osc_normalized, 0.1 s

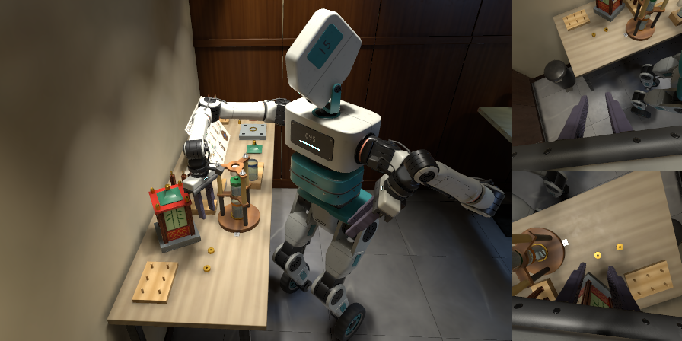R 525 -146 210, -2 5 -100, 96 28 -1, 44. L 361 349 368, 25 -43 -87, -86 -50 0, 36. Base. Camera 1027 742 1060, -53 -64 -56, -76 65 -3

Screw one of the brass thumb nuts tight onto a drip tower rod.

[0.007, 0.003, -0.142, -0.013, -0.001, 0.002, 0.31, 0.000, 0.000, 0.000, 0.000, 0.000, 0.000, 0.44, 0.000, 0.000, 0.000]
